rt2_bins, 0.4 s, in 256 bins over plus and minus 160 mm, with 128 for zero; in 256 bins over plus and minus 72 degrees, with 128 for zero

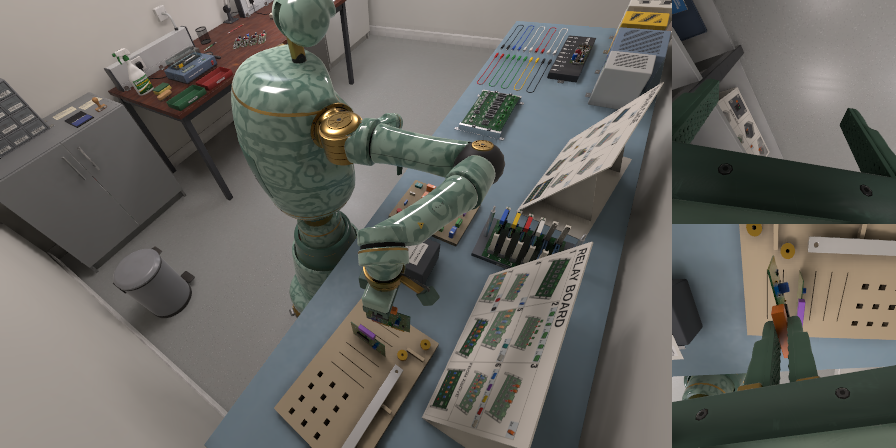R -33 -600 1054, -1 -1 -100, -75 -66 2, 9. L 398 105 706, 0 0 -100, 0 100 0, 110. Base. Camera -166 -869 1697, 16 62 -77, 89 -42 -15

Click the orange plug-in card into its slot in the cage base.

0 204 130 142 129 128 155 255 128 128 128 128 128 128 0 128 128 128
